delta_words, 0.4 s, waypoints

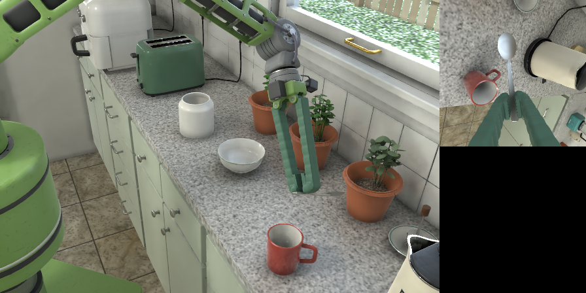R 181 556 721, 16 75 -64, 70 -54 -47, 7. Camera 768, 0 54 84, 100 -1 0

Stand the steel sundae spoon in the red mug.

R left 10 up 35 near 45 tipnear 12 ccw 20 tipleft 17 close 7
